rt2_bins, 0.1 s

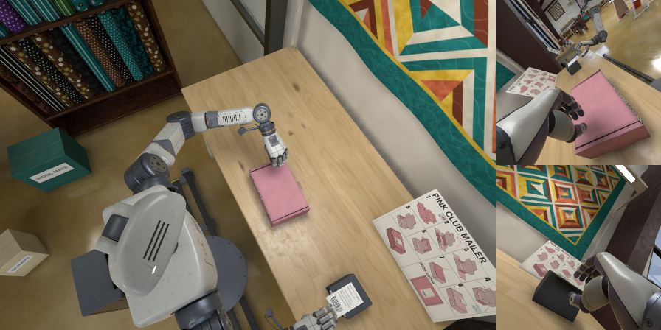R 408 -366 879, 91 1 -42, 42 1 91, 30, tips 15 24 124, 21 69 125, 4 70 126, -12 70 122, -28 72 109. L 504 214 945, 0 -21 -98, 0 98 -21, 12, tips 15 -33 125, 21 -60 125, 4 -61 125, -12 -61 121, -28 -63 109. Base. Camera 210 -180 2021, 16 37 -92, 89 -45 -2

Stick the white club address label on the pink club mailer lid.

0 134 129 127 128 128 128 174 128 128 128 128 128 128 128 128 128 128 128 128 128 128 128 128 128 128 128 128 128 224 128 128 128 128 128 128 128 128 128 128 128 128 128 128 128 128 128 128
